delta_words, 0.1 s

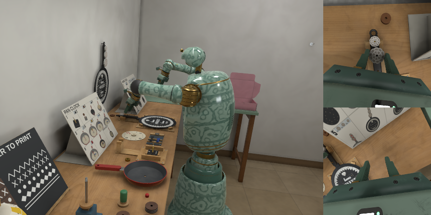R 9 416 2024, -30 94 15, 45 0 89, 44. L -210 558 1775, -41 89 19, 43 0 90, 43. Base. Camera 631, 2 28 96, 100 -8 0

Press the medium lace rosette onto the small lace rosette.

R tipaway 0 L left 1 down 4 close 10 B500500500
